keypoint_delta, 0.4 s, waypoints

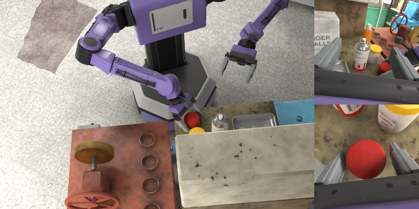R 9 1438 799, 44 83 -35, -63 0 -78, 86. L 178 1242 882, -41 9 -91, -91 0 41, 94. Camera 1462, -8 85 52, 100 10 0

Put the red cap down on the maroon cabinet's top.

R483458513501499501501499501 L500500500500500500500499500
